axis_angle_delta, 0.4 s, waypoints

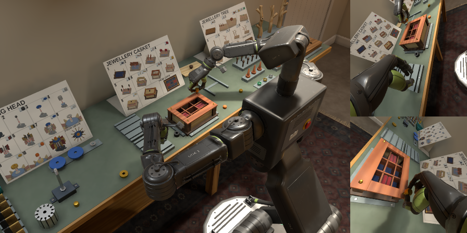R 540 -93 97, 7 1 -100, 28 96 3, 8, tips 17 29 107, 19 61 108, 6 45 63, -10 43 56, -22 41 51. L 370 279 125, -1 -1 -100, -64 77 0, 13, tips 15 -33 124, 23 -61 125, 6 -61 126, -9 -40 66, -21 -39 59. Base. Camera -391 886 1125, 56 -50 -67, -67 -74 -1

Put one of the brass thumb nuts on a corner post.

right position: 0.0 0.0 -1.0; rotation: 0.69 -0.70 0.17 0.4; gripper: 0.0; thumb: -0.1 0.2 -0.2; index: 0.1 -0.7 -0.4; middle: 0.0 0.0 0.0; ring: 0.0 0.0 0.0; little: 0.0 0.0 0.0
left position: 0.0 0.0 0.0; thumb: 0.0 0.1 0.0; index: 0.1 -0.1 0.1; middle: 0.0 0.0 0.0; ring: 0.0 0.0 0.0; little: 0.0 0.0 0.0
base: 0.0 0.0 0.0
